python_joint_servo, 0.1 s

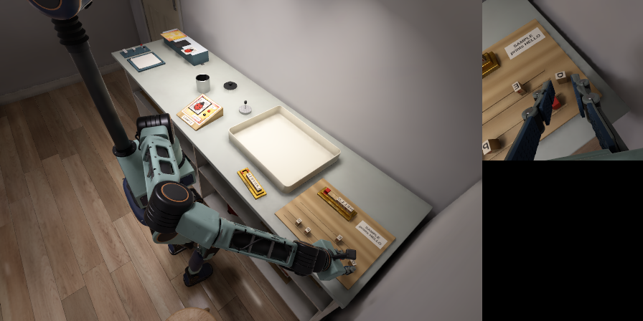R joints 109 75 61 79 -32 27 133, 368 -631 883, 68 -22 -70, -31 -95 -1, 30. Torso joints 359. Base. Camera -96 -673 1714, 38 54 -75, 83 -55 3
arm.servo_j([1.901, 1.312, 1.066, 1.373, -0.567, 0.466, 2.317])
arm.gripper.move(0.030)
torso.move(0.359)
base.move(0.000, 0.000, 0.000)

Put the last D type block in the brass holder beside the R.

arm.servo_j([1.857, 1.356, 1.056, 1.326, -0.568, 0.452, 2.295])
